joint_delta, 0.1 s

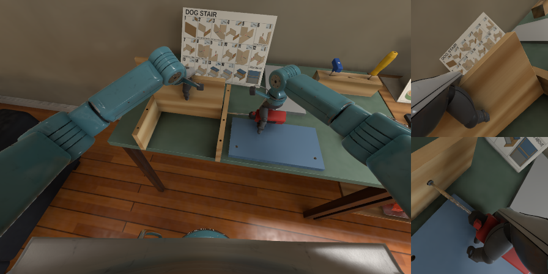R joints 66 24 -65 57 61 -85 43, 536 -210 827, -59 15 -79, 77 -20 -61, 0, tips 18 23 123, 20 39 107, 5 31 85. L joints 64 17 -59 82 27 -71 43, 624 67 938, 10 -1 -99, -98 19 -10, 11, tips 10 -21 124, 21 -47 125, 4 -48 124. Torso joints 323. Base. Camera 134 1 1366, 56 1 -83, 2 -100 0

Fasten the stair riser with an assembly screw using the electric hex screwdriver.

R513472490471499487491500t506525496i500493495m501495488 L496493493507493505507489t511453480i496530481m502513491
